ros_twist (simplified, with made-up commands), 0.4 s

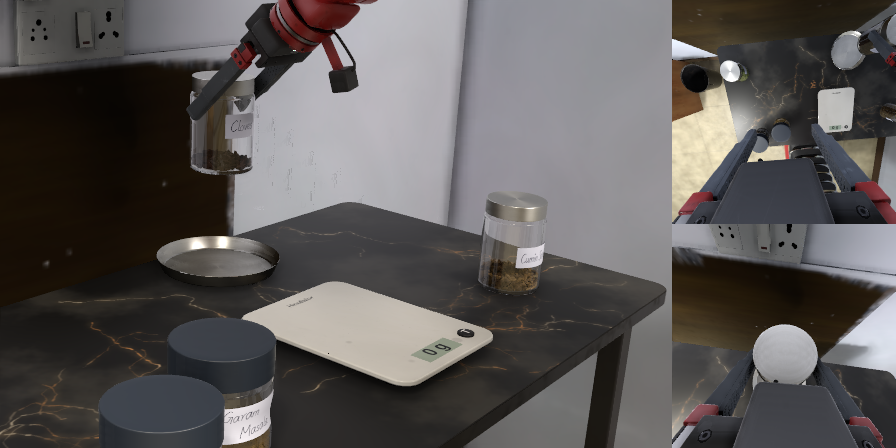R 862 -123 948, 70 4 -71, 6 -100 -1, 73. L 696 172 1147, 0 0 -100, 0 -100 0, 80. Camera 39 737 1180, 57 -76 -30, -79 -61 6

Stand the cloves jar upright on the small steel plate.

right_twist: {linear: {x: 0.000, y: 0.000, z: -0.015}, angular: {x: 0.00, y: 0.00, z: 0.00}}
right_gripper: {position: 0.056}
left_twist: {linear: {x: 0.000, y: 0.000, z: -0.014}, angular: {x: 0.00, y: 0.00, z: 0.00}}
left_gripper: {position: 0.080}
